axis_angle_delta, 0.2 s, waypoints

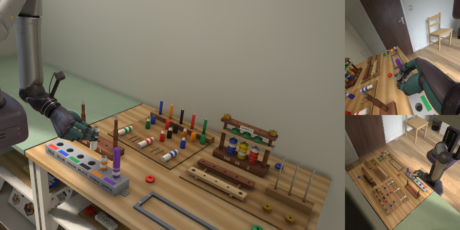R 369 -36 141, 66 -51 -55, -58 -82 6, 15, tips 16 32 124, 24 63 125, 6 62 125, -10 43 55, -22 42 51. Base. Camera -161 -701 616, 75 51 -42, 60 -79 11

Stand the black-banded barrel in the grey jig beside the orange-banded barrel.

position: -1.6 -0.3 -3.9; rotation: -0.34 -0.88 -0.32 7.8; gripper: 0.1; thumb: 0.3 2.2 -0.8; index: -0.2 -1.2 -0.4; middle: 0.0 -1.1 -0.5; ring: 0.0 0.0 0.0; little: 0.1 -0.1 0.1
base: 0.0 0.0 0.0
